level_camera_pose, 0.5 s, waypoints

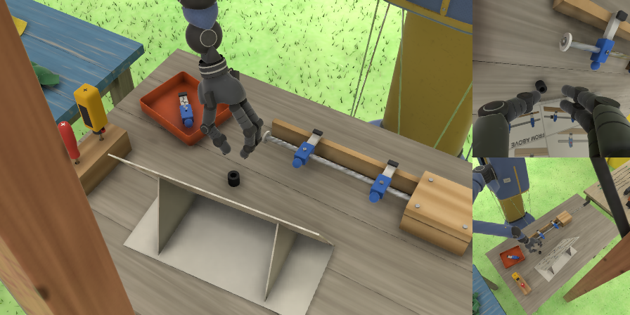R -38 944 835, 22 90 -38, 85 -36 -38, 36, tips 0 -31 176, 15 28 178, -15 27 178. Camera 1043, -3 76 65, 100 4 0
R491736459522590462585464462036t500500500i500500500m500500500

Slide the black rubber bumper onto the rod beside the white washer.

R488737454504595470599493491038t500500501i500502500m500502500
